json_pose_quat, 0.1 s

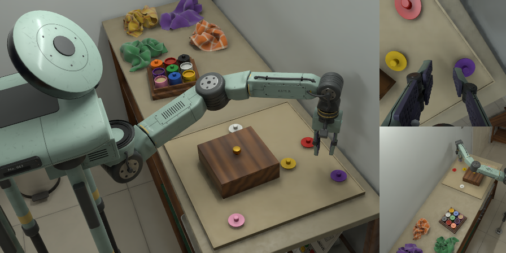R 862 -122 109, -1 0 -100, 78 -62 -1, 33. Base. Camera 197 -1160 1290, 17 74 -65, 94 -31 -12
{"arm": {"position": [0.862, -0.122, 0.109], "rotation": [0.002, -0.901, -0.433, 0.007], "gripper": 0.033}, "base": [0.000, 0.000, 0.000]}

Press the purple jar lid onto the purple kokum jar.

{"arm": {"position": [0.882, -0.162, 0.094], "rotation": [0.000, -0.901, -0.433, 0.002]}}
